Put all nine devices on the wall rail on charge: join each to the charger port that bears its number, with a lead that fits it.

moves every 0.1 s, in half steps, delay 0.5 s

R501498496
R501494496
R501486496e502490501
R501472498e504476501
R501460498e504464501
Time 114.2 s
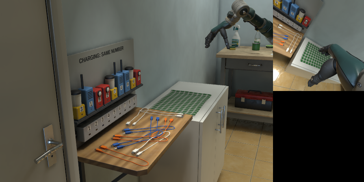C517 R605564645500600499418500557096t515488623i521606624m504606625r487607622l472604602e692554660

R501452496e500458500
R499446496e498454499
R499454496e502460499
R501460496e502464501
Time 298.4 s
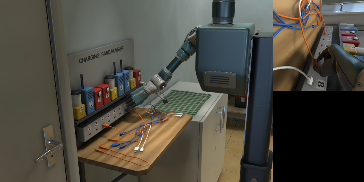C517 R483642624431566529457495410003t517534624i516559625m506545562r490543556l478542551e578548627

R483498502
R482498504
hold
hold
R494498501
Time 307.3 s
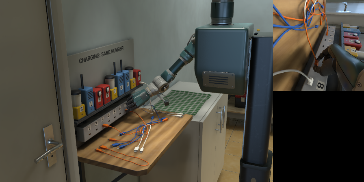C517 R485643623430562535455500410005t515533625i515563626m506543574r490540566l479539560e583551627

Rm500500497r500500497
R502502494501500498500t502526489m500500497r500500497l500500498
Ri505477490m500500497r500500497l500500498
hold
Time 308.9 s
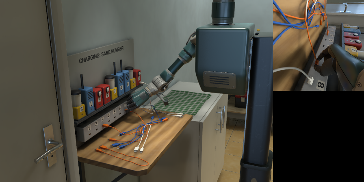C517 R484643624429562534457500410002t515536624i517561625m507545563r490541557l478541551e581550627

R500498500t503528488i504472487r500501500
R501498498t501510497i501490497
Rt500499500i500501500r500499500
Rr500499500
Rt500499500i500501500
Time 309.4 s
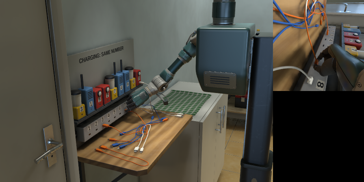C517 R484643624429562534457500410002t517536624i516561625m507545563r490542556l478542551e580550627

Rt500498500i500501500
Rt500494500i500504500m500500502r500500501l500499501
Rt499493500i499505500m500499506r500498503l501497503
Rt499495500i499503500m500500506r500499506l500499504
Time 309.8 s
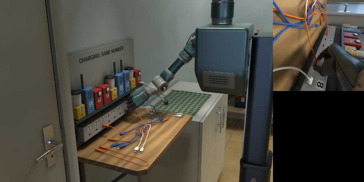C517 R484643624429562535456501410004t517535624i517562626m507545563r490542556l478542551e582550628

Rt499498500i499500500m500500506r500499504l501498504
Rt499500500i499498500m500500502r500500503l501499505
Rm500500502r500500502
Rm500500502r500500502l500501503
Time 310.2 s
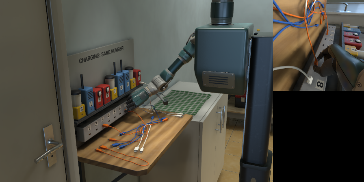C517 R484643625429561535456501410008t517532624i516565626m507545563r490542556l478542551e582550628

Rr500500502l500500502
Rm499500502r500500502
Rm499500502r500500502
Re508510499
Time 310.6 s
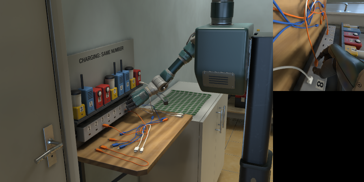C517 R484643625429561535456501410014t516527624i515567626m507544570r490540562l479539556e582550628

Rr500500501
Rm500500501e508510499
R504494495
R512490491
R521480486
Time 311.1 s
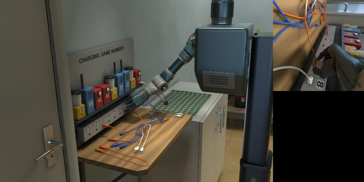C517 R484643624429561535456501410013t515527624i515566626m506544573r490540565l479539559e582550627

R530474481
R539472477
R545472475
R562464467
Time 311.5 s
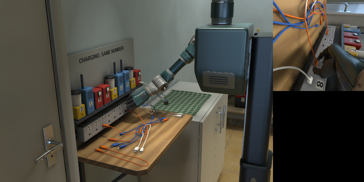C517 R485642624429561535456501410013t515527624i515566626m506544574r490540566l479539559e585552627

R578456459
R587454454
R583456453
R556470465499500502500
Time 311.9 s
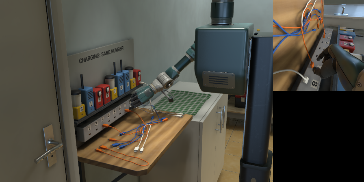C517 R492637621429561535456501410013t515527624i515566626m506544574r490540566l479539559e592549628

R526486480
R513494490e517496491
R512494491e516496492
R515492491e516494492
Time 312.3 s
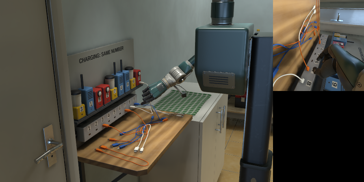C517 R508628613429561535456501410013t515527624i515566626m506544574r490540566l479539559e611544625

R516492490e516494492
R516492490e514490496
R515492491
R515492491
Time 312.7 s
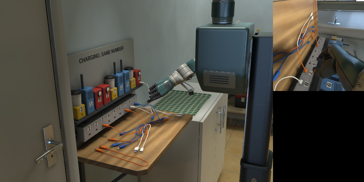C517 R515624609429561535456500410013t515527624i515566626m506544574r490540566l479539559e623543620

R517494488
R524492486
R525492484
R516494490
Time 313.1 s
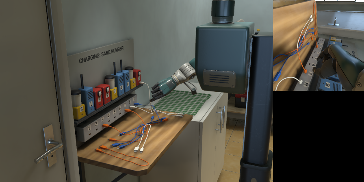C517 R518622607429561535456500410013t515527624i515566626m506544574r490540566l479539559e626541619

hold
hold
hold
hold
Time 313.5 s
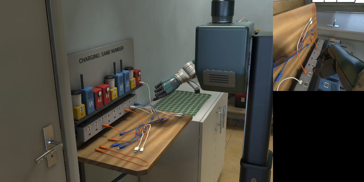C517 R522621605429561535456500410013t515527624i515566626m506544574r490540566l479539559e629540617

R500500497
hold
hold
R500500497
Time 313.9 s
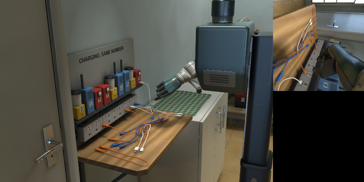C517 R524621605429561535456500410013t515527624i515566626m506544574r490540566l479539559e631539616

hold
R499502502504500498500
R498504506508500499500
R496506512514500498500
R495508519517500498500
R497512523521500496500
R498514529526500493500
R500518533530498491500
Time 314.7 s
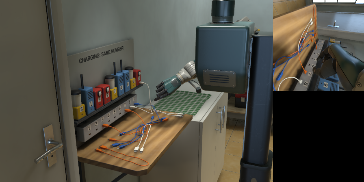C517 R523621606429561536456502410013t515527624i515566626m506544574r490540566l479539559e630539617

R501520534534496489500
R503520538537496486500
R506522538538494481500e488508506
R509524537539488477500e487510507
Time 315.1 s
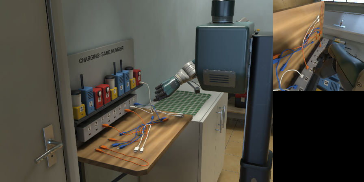C517 R522623611431557544456516411013t515527624i515566626m506544574r490540566l479539559e629540617

R512524537541484474500e485508509
R517526536540482468500
R521528532540478463500
R525526527537472460500
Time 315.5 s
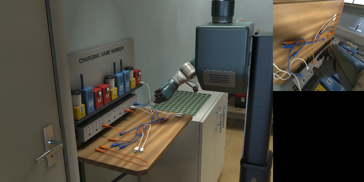C517 R523627620434550556462542418013t515527624i515566626m506544574r490540566l479539559e626540619

R527524521532468456500
R529522515527464453500
R531522512524458450500e476506511
R533520506518454448500
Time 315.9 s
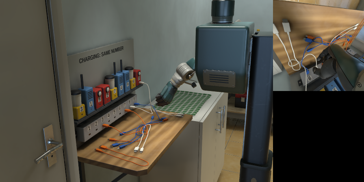C517 R526633629437546562483571431013t515527624i515566626m506544574r490540566l479539559e622542621

R534514499512452446500e470500512
R539514492505450445500e470498512
R537508488498448448500e471496511
R539506483492448448500
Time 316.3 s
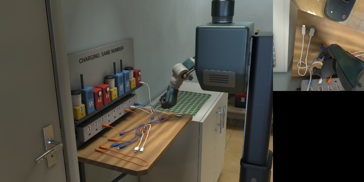C517 R532639634438553557525583450013t515527624i515566626m506544574r490540566l479539559e618545622

R539500480487448449500
R539496477480450451500
R538492474476450456500
R537488473474452459500
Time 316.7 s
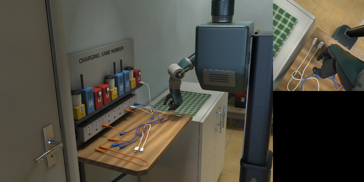C517 R540643633445574539570566474013t515527624i515566626m506544574r490540566l479539559e612545624

R535482472471456459500
R531480474470460464500e475496506
R528478474469464468500e476496504
R527476475469466471500e479496504
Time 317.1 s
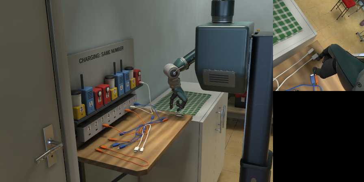C517 R549644628466593511594534501013t515527624i515566626m506544574r490540566l479539559e607545626

R525476479470470474500
R519476482473476479500
R515478484476480481500
R514480486481484485500
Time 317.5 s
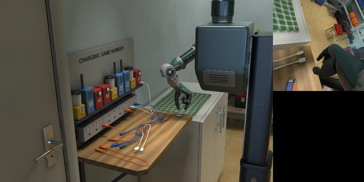C517 R557640621494598483596510527013t515527624i515566626m506544574r490540566l479539559e603544627

R510484487486488489500
R507488491489492491500
R505494494494494495500
hold
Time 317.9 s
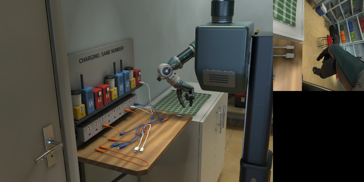C517 R563635617517591463589501545013t515527624i515566626m506544574r490540566l479539559e599544627

R502498497500500500500
hold
R500498497
R498500499500498500500
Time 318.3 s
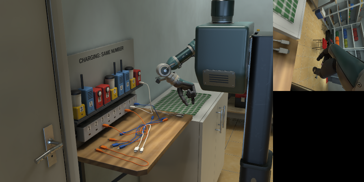C517 R565632615528585456585499552013t515527624i515566626m506544574r490540566l479539559e597544628

R491502508497492498500
R482506519494482495500
R468516531491472493500
R459524542487464490500
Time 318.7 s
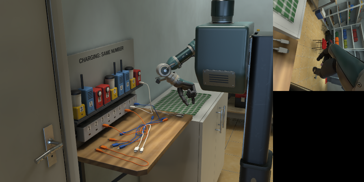C517 R566632614528585456585500553013t515527624i515566626m506544574r490540566l479539559e597544628

R456532547487460487500e416514497
R457538545490460487500
R462542539491464488500
R471544531493470489500
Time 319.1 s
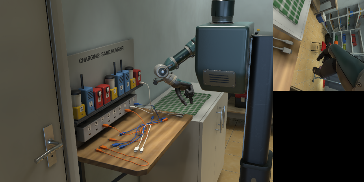C517 R563633618534583456579500561013t515527624i515566626m506544574r490540566l479539559e594544628

R482538516497480495500
R492528507500490497500
R499514502
R501504498502498501500
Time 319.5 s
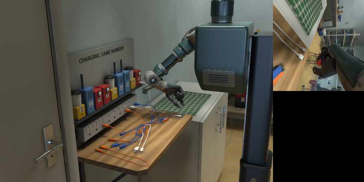C517 R554640628554574461559500581013t515527624i515566626m506544574r490540566l479539559e577547627

hold
hold
R504510495
R505524494
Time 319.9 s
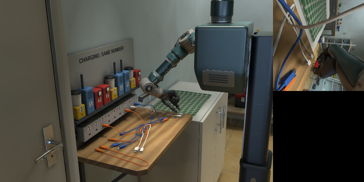C517 R551648632563570466548500588013t515527624i515566626m506544574r490540566l479539559e567553625

R507528495
R505526494
R504522495
R501516496
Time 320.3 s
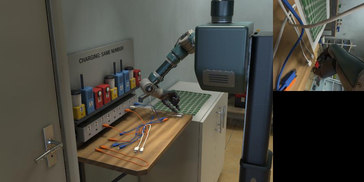C517 R551648632562571467548500588013t515527624i515566626m506544574r490540566l479539559e566553624

R501506498
hold
R501500498
Rt500502500i500496500
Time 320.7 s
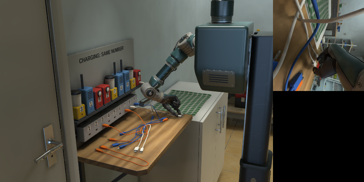C517 R552654631563571467548500588013t515527624i515566626m506544574r490540566l479539559e565556623

Rt501505500i501494500
Ri501493500
Rt500504500i501492499
Rt500504500i501491499
Rt500504500i501492499
Rt501505498i502492497m500500499
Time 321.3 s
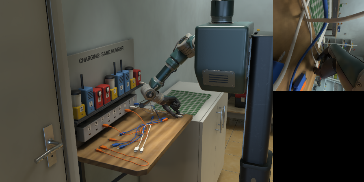C517 R552656632562571467548500588013t514527624i515566626m506544574r490540566l479539559e564558623

Rt502514495i503483493m500500497r500501498l500501498
Rt503523491i505475489r500500497l501500497
Rt503525491i505474489m500500497r500500497l501500497
Rm500500497r500500497l501501497
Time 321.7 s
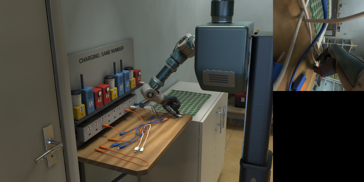C517 R552655632563571467548499588006t515532624i515561626m506544574r490540566l479539559e564558623

Rm500500497r500500497l501500498
Rt503524490m500500497r500500497l500500498
Rm500500497r500500497l500500498
hold
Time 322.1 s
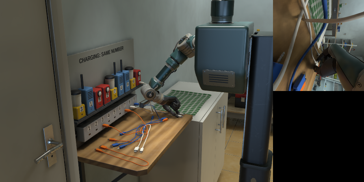C517 R552655632563571467548499588004t515533624i516559625m506544572r490541564l479539558e564558623

Rm500500497r500501497l500501498
hold
R501496496m500500497l500501498
R501484496
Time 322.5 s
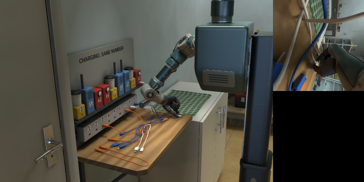C517 R552655632563571467548499588004t515533624i516559626m506544569r490540560l479539555e564558623

R504464495500498503500t502522492i504476490m500501498r499501499l500501499
R510444490502500504500t501514495i503483493m500501498
R515428484505508507500t501510497i501487495r500502499
R516412477509522512500t503513496i500484494
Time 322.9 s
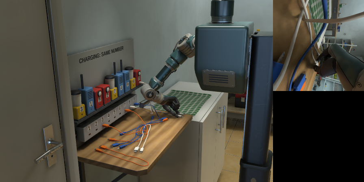C517 R552655632563571467548499588003t515534624i516559626m506544565r490541557l479541552e564558623

R509408472512536517500t504517494i503482493
R502418468513548516500t503520493i503480492
R492434468513554513500t503523492i503478491e540474504
R482450468513556510500t503525490i504476489e524482501
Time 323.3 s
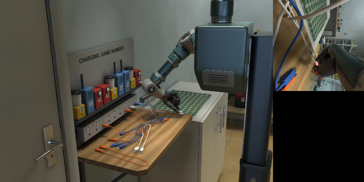C517 R553645630560573467549499587005t514533624i516559626m506545562r490542556l478542551e572550626

R478462467511558506500e514488501
R475470467509558505500i503475489
R472476468509558505500t505523491
R470482467509560502500
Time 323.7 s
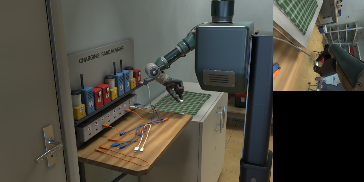C517 R553629625541582460571499570005t515533624i516559625m506545562r490543556l478542551e583544628

R468486467507560501500
R464490469506558499500
R462496470503558500500
R459500468503558500500
